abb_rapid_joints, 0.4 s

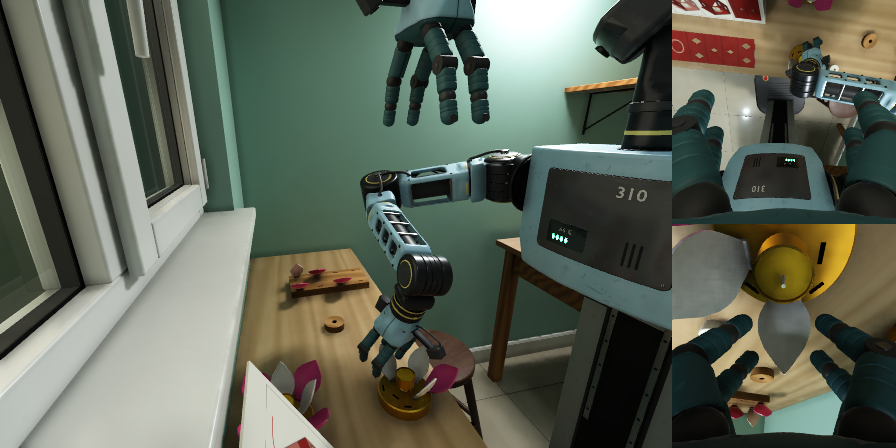R joints 82 34 -103 116 -115 96 -121, 404 -151 65, 15 -34 -93, 91 42 0, 51, tips 19 -34 131, 19 34 131, -19 33 131, -19 -32 131. L joints 155 -12 -134 47 -11 108 -47, 411 -28 512, 0 0 -100, 0 -100 0, 112, tips 19 66 131, 19 -66 131, -19 -66 131, -19 66 131. Torso joints 656. Base. Camera 631 314 498, -27 -92 -30, -96 29 -3
T_ROB_R: MoveAbsJ [81.9,34.1,-102.9,115.7,-114.9,96.2,-120.5], vmax, fine, tool0;
T_ROB_R: g_MoveTo 51.4;
T_ROB_R: Set_thumb [18.8,-33.8,131.2];
T_ROB_R: Set_index [18.6,33.8,131.2];
T_ROB_R: Set_middle [-18.6,32.7,131.2];
T_ROB_R: Set_ring [-18.6,-32.3,131.3];
T_ROB_L: MoveAbsJ [155.0,-11.5,-133.7,46.7,-11.0,107.6,-46.8], vmax, fine, tool0;
T_ROB_L: g_MoveTo 111.7;
T_ROB_L: Set_thumb [18.6,66.1,131.0];
T_ROB_L: Set_index [18.6,-66.1,131.0];
T_ROB_L: Set_middle [-18.6,-66.1,131.0];
T_ROB_L: Set_ring [-18.6,66.1,131.0];
Set_torso [655.6];
Set_base [0.0,0.0,0.0];

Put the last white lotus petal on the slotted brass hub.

T_ROB_R: MoveAbsJ [84.5,35.0,-100.5,117.5,-111.3,98.9,-120.5], vmax, fine, tool0;
T_ROB_R: g_MoveTo 51.5;
T_ROB_R: Set_index [18.6,34.0,131.2];
T_ROB_R: Set_middle [-18.6,33.3,131.6];
T_ROB_R: Set_ring [-18.6,-33.2,131.4];
T_ROB_L: MoveAbsJ [155.1,-11.5,-133.7,46.7,-10.9,107.5,-46.8], vmax, fine, tool0;
